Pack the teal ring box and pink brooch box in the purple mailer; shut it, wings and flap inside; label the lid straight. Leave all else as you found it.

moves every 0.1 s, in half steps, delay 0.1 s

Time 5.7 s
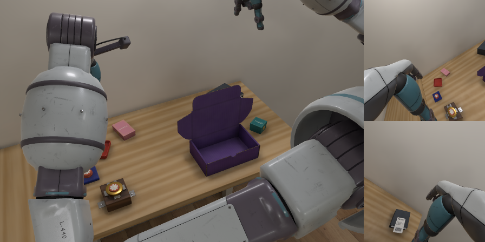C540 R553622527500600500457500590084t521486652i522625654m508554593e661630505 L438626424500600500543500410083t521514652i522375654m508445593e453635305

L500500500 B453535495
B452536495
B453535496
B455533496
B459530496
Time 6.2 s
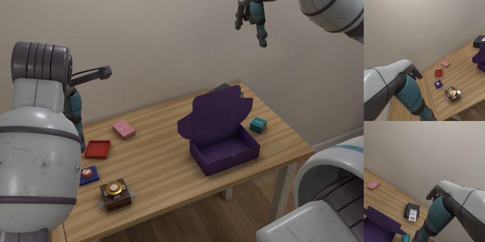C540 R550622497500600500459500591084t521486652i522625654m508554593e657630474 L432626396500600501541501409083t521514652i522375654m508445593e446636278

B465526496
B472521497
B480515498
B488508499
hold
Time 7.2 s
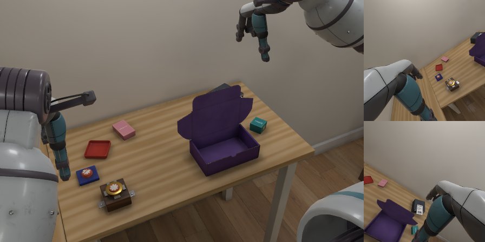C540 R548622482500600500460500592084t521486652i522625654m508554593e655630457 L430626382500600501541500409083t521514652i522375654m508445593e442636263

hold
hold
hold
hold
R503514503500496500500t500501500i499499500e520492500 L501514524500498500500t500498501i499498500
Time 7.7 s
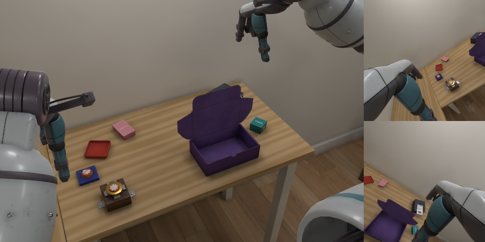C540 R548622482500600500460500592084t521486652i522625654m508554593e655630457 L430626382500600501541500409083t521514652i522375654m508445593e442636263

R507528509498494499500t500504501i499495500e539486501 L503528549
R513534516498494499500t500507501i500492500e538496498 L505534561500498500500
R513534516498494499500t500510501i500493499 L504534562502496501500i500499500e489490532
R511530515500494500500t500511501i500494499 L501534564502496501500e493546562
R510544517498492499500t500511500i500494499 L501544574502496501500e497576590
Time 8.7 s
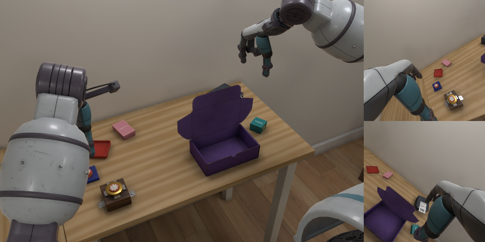C540 R555646491503600498445504584054t522507653i522608655m508554593e671639453 L432648422501600500548500412082t522512652i521373653m508445593e441649297

R518562525498488499500t499500500i500501500e530528485 L503556595
R518562525498488499500e523540482 L503556597501496503500
R518564525497488501500t500501500 L504556597501494503500
R518564525498488499500 L506558598501494503500
R518562525498488499500 L504554597503494503500
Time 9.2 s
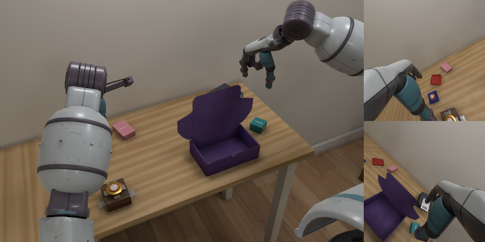C540 R560663497505600496436506577054t521507653i521609655m508554593e677647449 L434663447501600500551499414082t522512652i521373653m508445593e447657321

R518562523498488499500 L503556595503494503500
R520562526498490499500 L503556595502494501500
R518562525498488499500 L503556597502494501500
R518564525498488499500 L503556597503494503500
R518564525498488499500 L504556597503494503500
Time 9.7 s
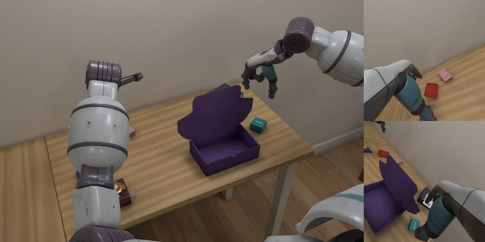C540 R565680504507600494428509569054t521507653i522609655m508554593e682653446 L435677473501600500556500417082t522512652i521373653m508445593e457662343

R518562523498490499500e515512491 L503556597501494503500
R517562522498490499500 L503556597501494503500
R515564521500490500500 L503558595503494503500
R514568519500490500500 L503558595503494503500e551482580
R512564514498494499500 L502564588
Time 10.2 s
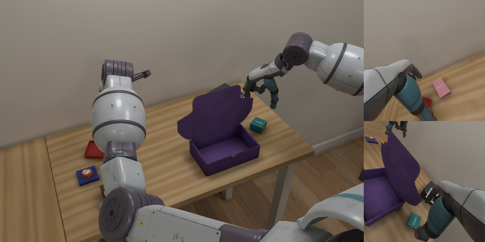C540 R569697509509599494422511562054t521507653i522609655m508554593e684657443 L437692499501600500560499420082t522512652i521373653m508445593e471659366

R507552509500496500500 L500572576503496503500
R501544503 L499574548
R500532500 L499564519
R499516497500500500500 L496540500
R499506497 L495518496502498501500
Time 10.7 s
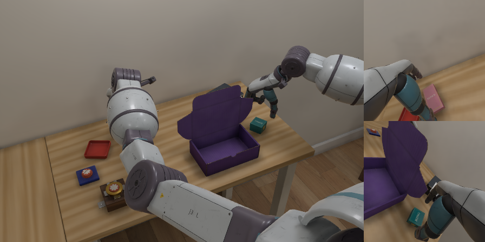C540 R570708511509599493421512560054t521507653i522609655m508554593e684661441 L437708511500600500561500421082t522512652i521373653m508445593e481658378

hold
hold
hold
hold
hold
hold
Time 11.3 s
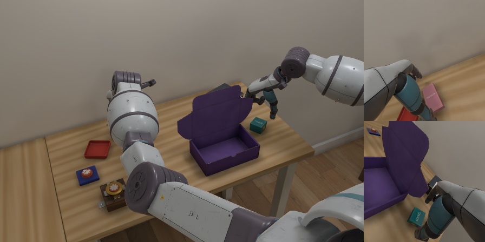C540 R570708510509599493421511560054t521507653i522609655m508554593e683661441 L437708510499600501562501421082t522512652i521373653m508445593e481658377

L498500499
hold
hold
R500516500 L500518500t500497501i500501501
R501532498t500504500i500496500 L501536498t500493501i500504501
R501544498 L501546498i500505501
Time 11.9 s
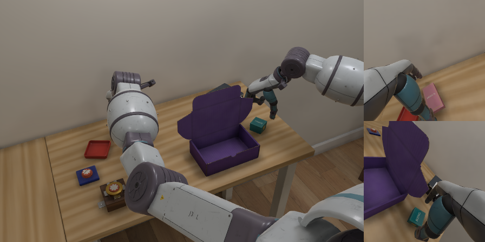C540 R570710510509599493421511560054t521507653i522609655m508554593e683662440 L436710510500600500562501421081t521510653i521373654m508445593e481659377

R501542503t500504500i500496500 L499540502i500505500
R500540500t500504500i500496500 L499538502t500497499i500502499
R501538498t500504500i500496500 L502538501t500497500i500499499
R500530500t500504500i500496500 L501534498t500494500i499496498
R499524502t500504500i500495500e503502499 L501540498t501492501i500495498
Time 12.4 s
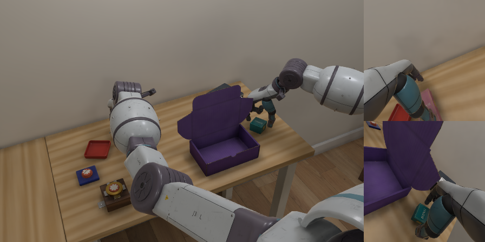C540 R570720510509599493421511560045t521514653i522602655m508554593e683666438 L437718510501600500562500421070t520506652i522386657m508445593e484659380

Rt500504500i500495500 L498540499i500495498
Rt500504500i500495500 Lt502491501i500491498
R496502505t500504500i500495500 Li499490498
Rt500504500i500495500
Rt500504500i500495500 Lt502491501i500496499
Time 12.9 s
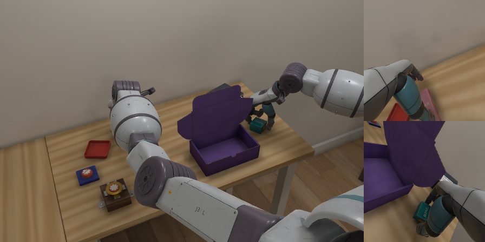C540 R571722510509599493421511560036t521519653i522595655m508554593e683666439 L437719510503600497562496421071t519504652i521379655m508445593e485657382

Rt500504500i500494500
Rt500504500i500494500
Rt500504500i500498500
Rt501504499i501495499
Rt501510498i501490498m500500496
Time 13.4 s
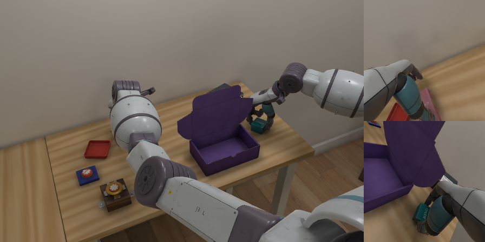C540 R571722510509599493421511560029t521523653i522591655m508554593e683666439 L437719510503600497561496421072t519503652i521376655m508445593e485657382

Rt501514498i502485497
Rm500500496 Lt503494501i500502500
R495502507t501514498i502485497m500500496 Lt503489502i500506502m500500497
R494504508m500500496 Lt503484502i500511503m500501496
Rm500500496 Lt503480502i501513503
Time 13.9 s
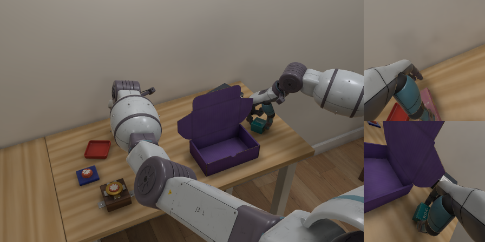C540 R570722510509599493421511560028t521524653i522589655m508555586e682666439 L437719510503600497562496421070t519504652i522382656m508445591e485657381

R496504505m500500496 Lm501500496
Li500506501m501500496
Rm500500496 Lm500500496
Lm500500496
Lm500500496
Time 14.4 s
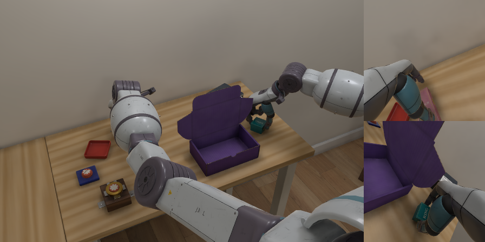C540 R570722510509599494421511560028t521524653i522589655m509555580e682666439 L438719510503600497561496421063t519502653i522392658m509446585e485657381

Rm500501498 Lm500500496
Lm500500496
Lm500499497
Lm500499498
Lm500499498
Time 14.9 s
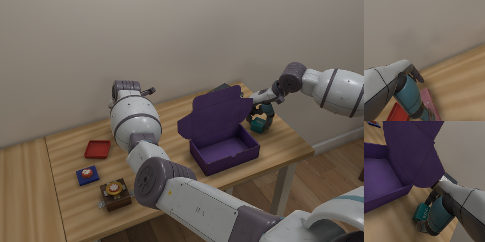C540 R570722510509599494421511560028t521524653i522589655m509556579e682666439 L438719510503600497561496421063t519502653i522392658m509445579e485657381

Lm500499499
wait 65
L493512501
L494484500t503489502i500494499m500501504
L499450491t502505501i500486497m500502509e464518457
L508424475t500521499i500481496m500499510e456512449
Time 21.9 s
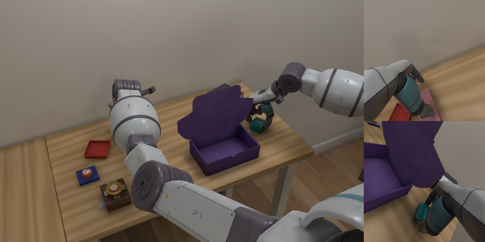C540 R570722511509599493421511560028t521524653i522589654m509556579e682666439 L437714509501600499562499421055t522493655i522388657m509445582e481660377

L516430457t500519498m500500508e457518443
L521460450502498501500m500500507
L514506467
L505532489
L500532500
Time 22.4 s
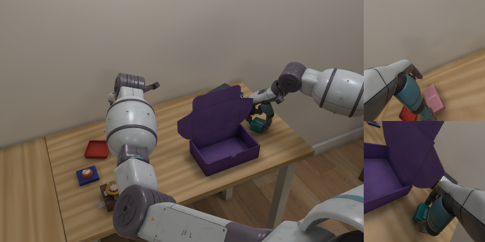C540 R570722511509599493421511560028t521524653i522589654m509556579e682666439 L440706501499600501563502422080t521511653i522375654m509446593e475665366

hold
hold
hold
hold
hold
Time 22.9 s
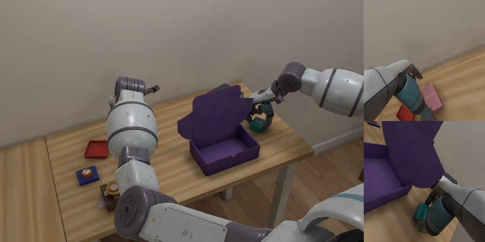C540 R570722511509599493421511560028t521524653i522589654m509556579e682666439 L440708501499600501563501422081t521511653i522375654m509446593e475665366

L500506500
L502506501
hold
hold
hold
L498518499t500495500i500504500
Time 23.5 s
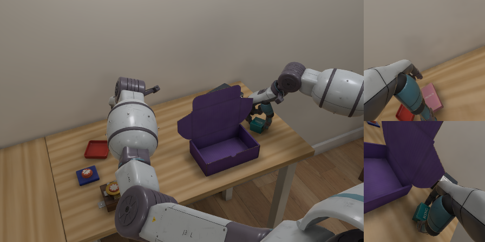C540 R570722511509599493421511560028t521524653i522589654m509556579e682666439 L440708501499600501563501422081t521511653i522375654m509446593e475665366

L497534497t500493500i500505500
L497544497t500494500i500504500
L498540499t500494500
L500540500t500493500
L500540500t499493500i499496498
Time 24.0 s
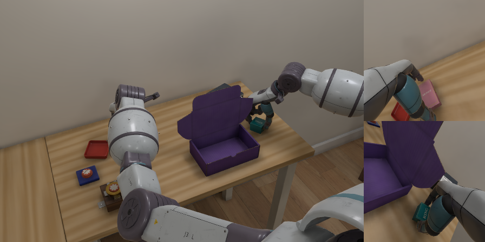C540 R570722511509599493421511560028t521524653i522589654m509556579e682666439 L440717501499600501563501422067t522503653i522385657m509446593e477668366

L500532500t500493500i500491498
L500522500t500494500
Lt500494500i500492498
L500504500t500494500
Lt500494500
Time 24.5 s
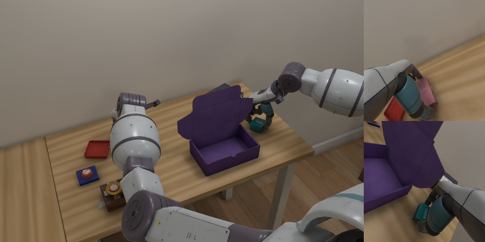C540 R570722511509599493421511560028t521524653i522589654m509556579e682666439 L440723501499600501563501422061t521493653i522377655m509446593e478670366

Lt500495501
Lt500495500
Lt500501500
Lt500496500i500506502m500500498
Lt500491500i500512503m500501496
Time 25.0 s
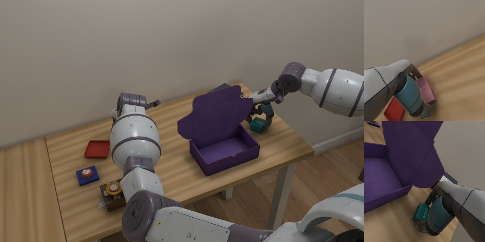C540 R570722511509599493421511560028t521524653i522589654m509556579e682666439 L440723501499600501563501422057t522489653i522376655m509446593e479670366

L500500500t500486500i500515503
L500498500m500500496
Lt501486499m500500496
Li500510502m500500496
Lm500500496
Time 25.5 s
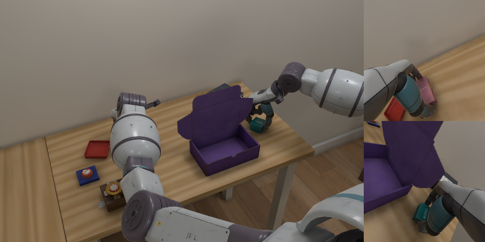C540 R570722511509599493421511560028t521524653i522589654m509556579e682666439 L440723501499600501563501422054t521488654i521381656m509446587e478670366

Lm500500496
R500490500 L500486500
R500466500 L500462500m500500496
R503440497500498500500 L504432495500504500500
R510420491 L514414488500508500500e471478486
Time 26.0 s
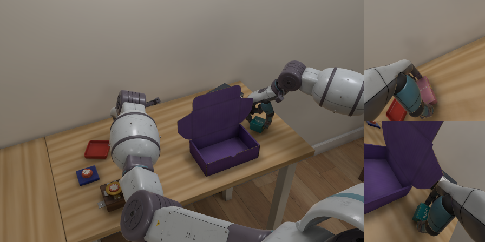C540 R570718511509599493421511560028t521524653i522589654m509556579e683664440 L440717501499600501563501422054t521488653i521380656m509446581e476668365

R525422478500496500500 L532414476498512499500m500499498e468486473
R543436466500494500500 L554428464498520499500e467502460
R561456454498492499500 L571448450499528497500e469516446
R573468446498492499500 L577460441499532497500e469518439
R568474437498490499500 L576468434499532497500e471516436
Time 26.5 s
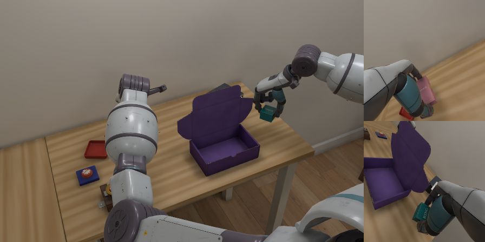C540 R580701503509599495418511556028t521524653i522589654m509556579e699657437 L452698492499600501548502412055t521488653i521380656m509445579e468669353

R548480427498488499500 L573482425497532497500e471516431
R514480430498486499500 L564486416497532497500
R477488441496486498500 L555492410497534497500
R440494457496486498500 L550498408497534497500
R413496470498488499500 L546500407497532497500
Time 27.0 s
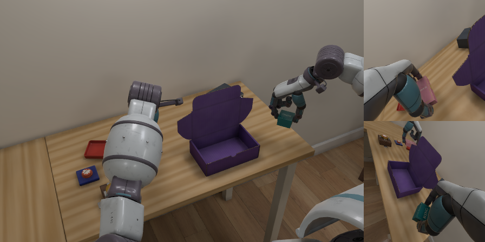C540 R582696485510599496411511545028t521524653i522589654m509556579e704656435 L470693468498600502517502402055t521488653i521380656m509445579e460673333

R404498477498490499500 L550502408497532497500
R404500481498492499500e418514530 L560502415497536497500
R406498482500490500500e419510527 L575496436497538497500
R406500482502490501500e419510522 L591494465497538497500
R408504481500492500500 L601496497497536497500
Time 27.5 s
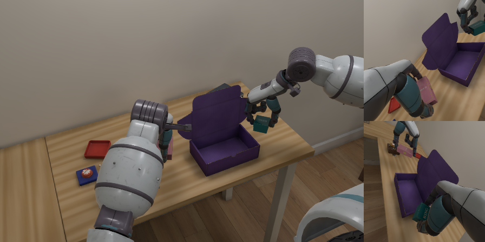C540 R559695480511599496408512537028t521524653i522589654m509556579e682660442 L485692450499600501489501401055t521488653i521380656m509445579e455672319

R414512483500492500500 L603502519499534497500
R434520487 L580512525499528497500
R462532493501496503500 L546528515499516497500
R486528496 L520530504
R497516497 L506516500
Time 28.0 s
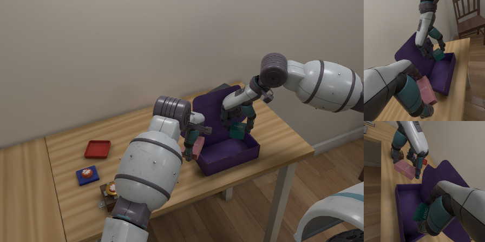C540 R542701477511599496406512532028t521524653i522589654m509556579e669664443 L504696453500600500466500406055t521488653i521380656m509445579e460676326

hold
R502500501
hold
hold
hold
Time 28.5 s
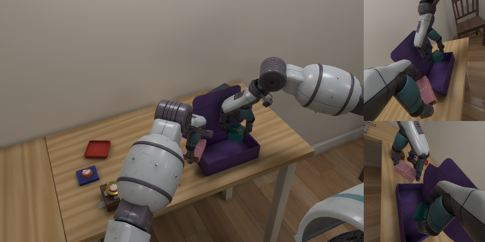C540 R542702477511599496406511532028t521524653i522589654m509556579e670664443 L505697453500600501467501406055t521488653i521380656m509445579e460677326

R503498497
hold
R503498499
hold
hold
hold
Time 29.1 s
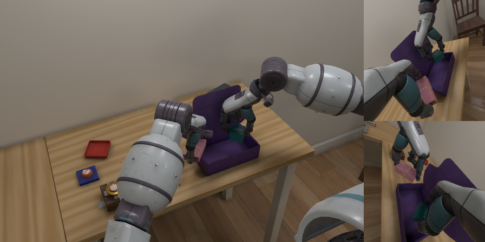C540 R543701477510599496406511532028t521524653i522589654m509556579e670664443 L505697453500600501467501406055t521488653i521380656m509445579e460677326

R500520500
R499540502
R499552502
R498550504 L500500500
R500552500
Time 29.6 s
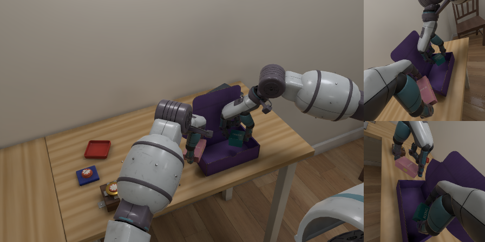C540 R543711477511599496406511532028t521524653i522589654m509556579e670668441 L505697453500600501467501406055t521488653i521380656m509445579e460677326

R500548500
R502540501
R500528500e502504496
R500520500
R500516500
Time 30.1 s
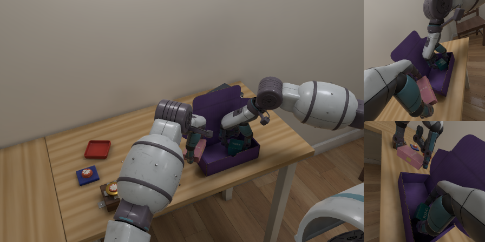C540 R543720477511599496406511532028t521524653i522589654m509556579e670671439 L505697453500600501467501406055t521488653i521380656m509445579e460676326

hold
R500504500
hold
hold
Rt501511498i502489498
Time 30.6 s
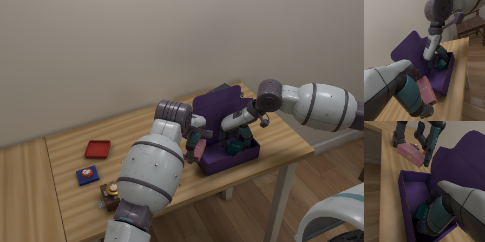C540 R543722477510599496406511532028t521524653i522589655m509556579e670671439 L505697453500600501467501406055t521488653i521380656m509445579e460676326

Rt500504500i500496500
Rt500499500i500501500
hold
Rt500499500i500501500
R500500500
Rt500497500i499503500
Rt500495500i499506500m500499504
Ri499507500m500500507
Rt500499500i500504500m500500507
Ri500501500m500500508
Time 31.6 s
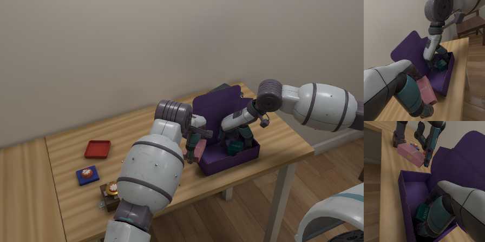C540 R543722477511599496406511532039t521517653i521598655m509555585e670671439 L505697453500600501467501406055t521488653i521380656m509445579e460676326

Rm500500507
R500496500m500499506
R500474500500498500500
R500448500500496500500
R500422500503494499500m500500501
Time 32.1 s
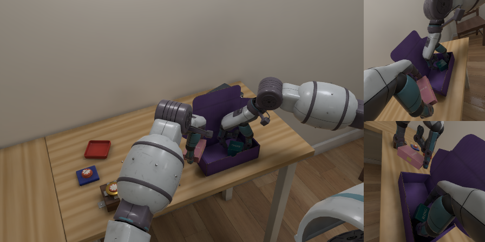C540 R543716477510599497406511531037t521519653i521597655m509554592e670669440 L505697453500600501467501406055t521488653i521380656m509445579e460676326

R501406498504488500500
R499404497506474500500
R499412497511460500500
R501430498513452501500 Lt500486499i501510502m500499500
R504446502513450501500e500462520 L502500501
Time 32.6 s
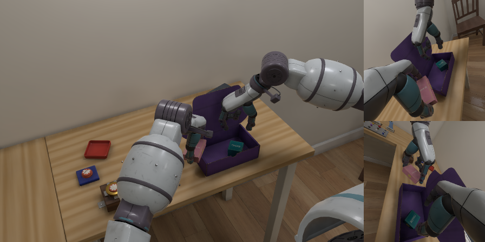C540 R543693477509599508401509506037t521519653i521597655m509554593e670659445 L505697453500600501467501406055t521488653i521380656m509445579e460676326

R505458509513450501500 L514504513
R508464517513450499500 L530506528
R511472526513450499500 L547512544
R513476531513450501500 L556514552
R513480536513450501500 L561514556
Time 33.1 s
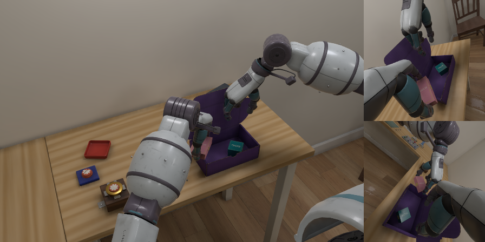C540 R545684482501597524408511461037t521519653i521597655m509554593e670652449 L514700461501600500467500406056t521489653i522381656m509444579e466679335

R516480539513450501500 L558514553
R518484540513450499500 L546512541
R517484542513452499500 L531508528i500508501e516500529
R515482541513452499500 L515502515e505498513
R516484539513454501500
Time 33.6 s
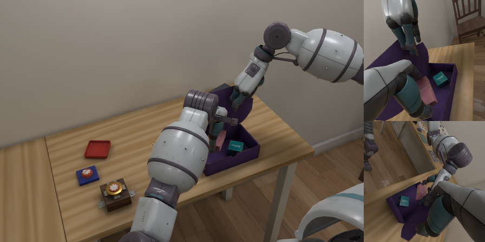C540 R549679494487594533435517426037t521519653i521597655m509554593e667647451 L524702471500600500467500406056t521489653i522381656m509444579e473681346

R514488534511462500500
R511492526509474499500
R505496513505486498500 Lt502485499
hold
hold
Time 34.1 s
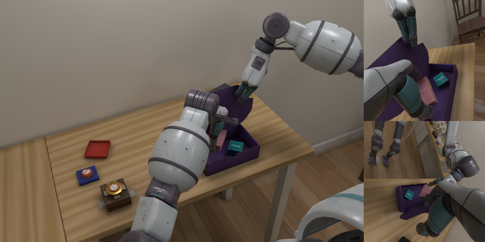C540 R551677499480591535452522415037t521519653i521597655m509554593e664644452 L524702471500600501467501406057t521490653i522382656m509444579e473681346

hold
L499520502
L497540501
L497552501t501484500i499506501
L497550501
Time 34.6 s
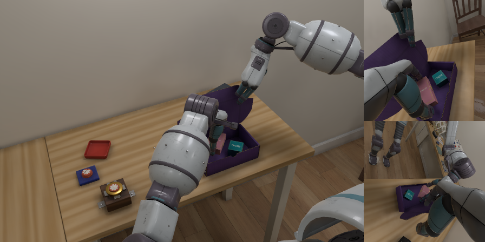C540 R551677499480592535452522415037t521519653i521597655m509554593e664644453 L524709471500600501467501406057t521491653i522382656m509444579e474683344

L500550500
R500500500 L500546500
L500538500
L500528500
L502520501
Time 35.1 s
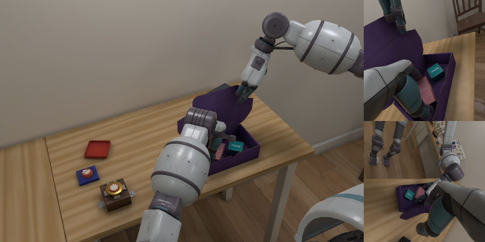C540 R551677499480592535452522415037t521519653i521597655m509554593e664644453 L524720471500600501467501406057t521490653i521382656m509444579e476687342

L501518498
L500510500
hold
L500504500
hold
hold
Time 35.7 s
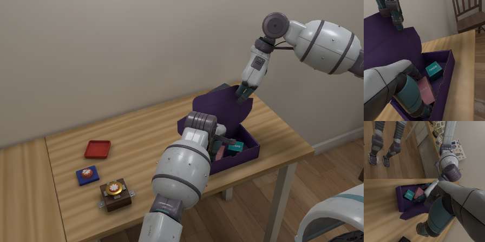C540 R551677499480592535452522415037t521519653i521597655m509554593e664644452 L524722471501600501467501406057t521490654i521382656m509444579e476688341

L500500500500500500500
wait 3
Lt500488500i500504501
Lt500497500i500501500
L500496500t500501500i500499500
L500472500499502502500
L500456500499504502500i500499500
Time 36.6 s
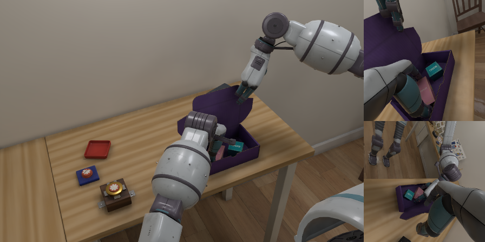C540 R551677499480592535452522415037t521519653i521597655m509554593e664644453 L524720471500600501466501406059t521492653i521381656m509444579e476687342

L499466502t500499500
L500490500
hold
Lt500501500m500501502
Lt500505500i500498500m500501507
